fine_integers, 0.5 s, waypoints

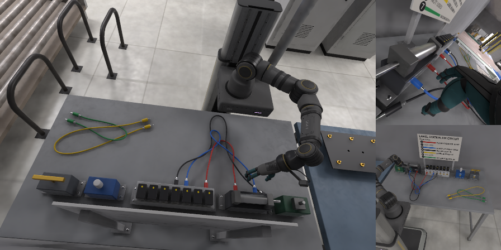R 564 35 83, 13 1 -99, 3 -100 0, 66, tips 12 0 105, 20 79 105, 5 79 106. Base. Camera 806 -312 825, -52 6 -85, -7 99 11
56364,3480,8320,-31303,-541,-2040,6636,1235,11,10479,1985,7922,10532,537,7893,10568,0,0,0

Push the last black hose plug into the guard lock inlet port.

54875,4716,9743,-30527,-6086,-1731,7623,1241,-466,10454,1983,8373,10532,533,8324,10549,-5,2,0
